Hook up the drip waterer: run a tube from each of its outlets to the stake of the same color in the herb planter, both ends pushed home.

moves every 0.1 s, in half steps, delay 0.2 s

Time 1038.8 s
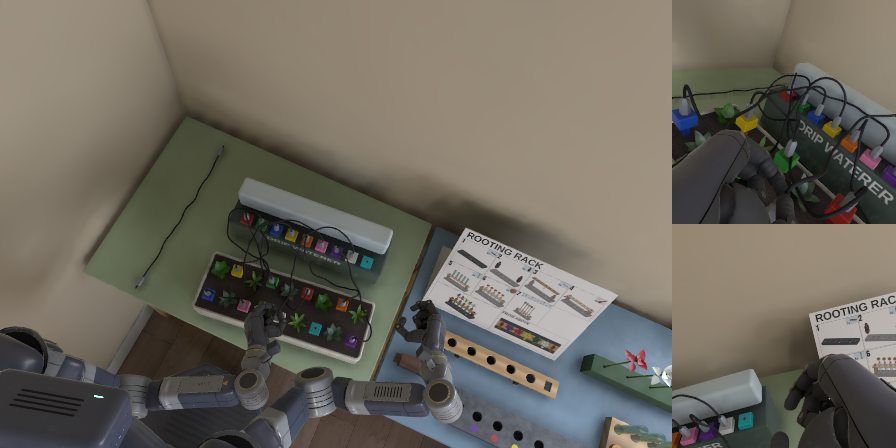C569 R564795305445563554570500571011t517528607i517566608m506543574r490540566l478539560e512807261 L490831312560560553568496427000t518460606i519448608m507457566r490460559l479461553e404823259

L496532500498516502500t504473478m500499498l500499499
L494536501498526504500m500499499r499499499
L496532502500522504500t504474479m500499499r499499499l500499499
L494532501498504504500r499498499
L494532499498484504500
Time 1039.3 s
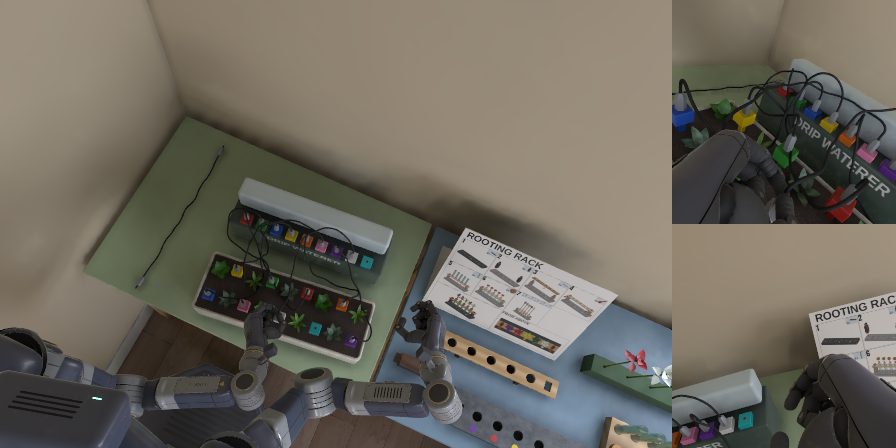C569 R564795305445563554570500571011t517528607i517566608m506543574r490540566l478539560e512807261 L490833311565558549562496421000t519460605i520448607m507455563r490458556l478459551e400824260

L494528497498474504500r500499500
L494524497498476504500
L494522499498496504500
L494520501498514504500
L494520501498514502500
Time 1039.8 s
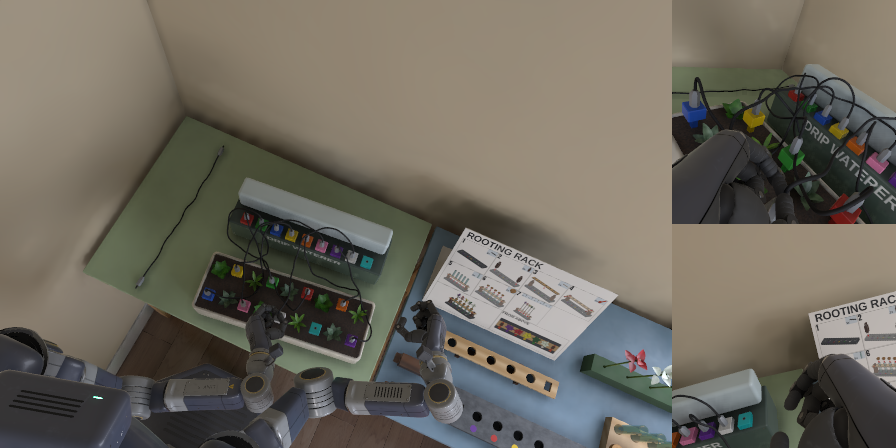C569 R564795305445563554570500571011t517528607i517566608m506543574r490540566l478539560e512807261 L490833312557559557572496431000t519460605i520448607m507455563r490457556l478458551e406822259

hold
hold
hold
R494500501500494498500t500496500i500504500
R486502505501490494500
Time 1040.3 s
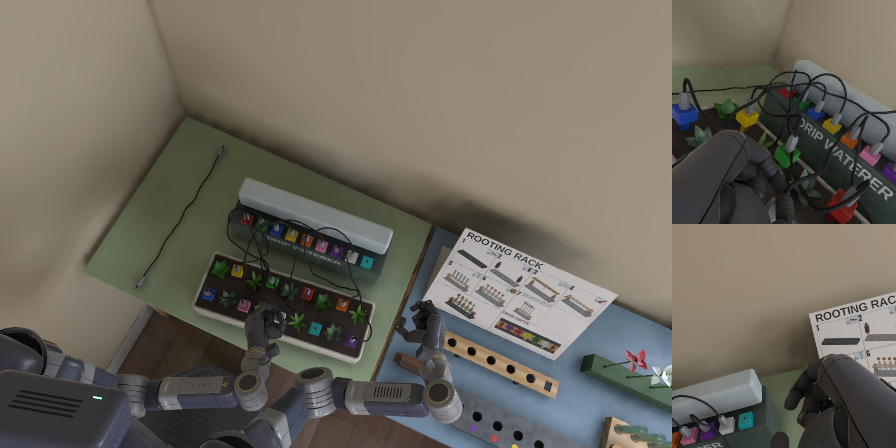C569 R564795305445563554570500571011t517528607i517566608m506543574r490540566l478539560e512807261 L490833312562559552567496426000t519460605i520448607m507455563r490457556l478458551e403823260

R477504506501486492500
R473506508499482490500
R469508509497476486500
R463510513497472486500
R457510514499468484500e499508488
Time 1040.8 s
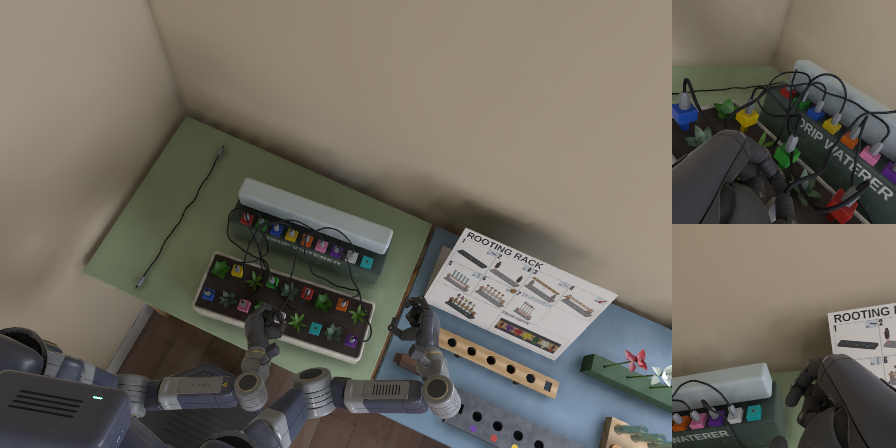C569 R559796306443567547561496579017t517524607i517570608m506543574r490540566l478539560e511807261 L490833312562559552567496426000t519460605i520448607m507455563r490457556l478458551e403823260

R455510514500466482500e502512474
R455510512498468482500e505512470
R455510514498468482500e506510472
R455512514499466484500e508508473
R455512514499466484500e510506473
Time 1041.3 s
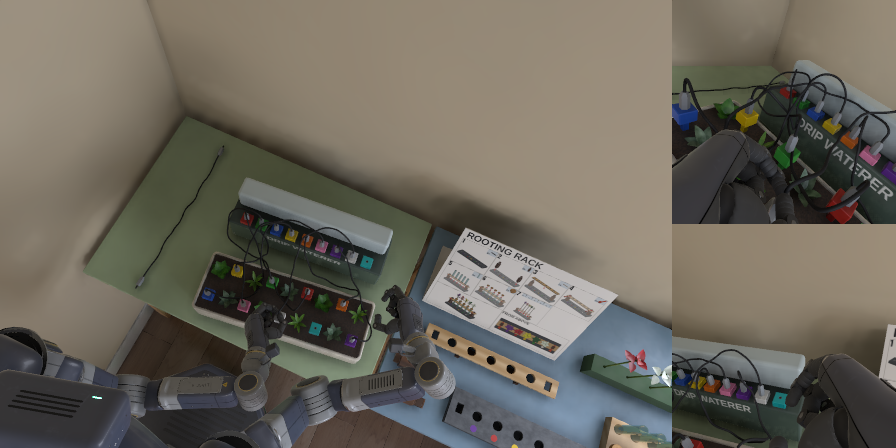C569 R548800309444578528533490594017t517524607i517570608m506543574r490540566l478539560e511810257 L490833312562559552567496426000t519460605i520448607m507455563r490457556l478458551e403823260

R455510514498468482500e512504475
R453510514498468482500e514502477
R453510514498466482500e514498479
R453510514499466484500e516494481
R453512512499468484500e518494481
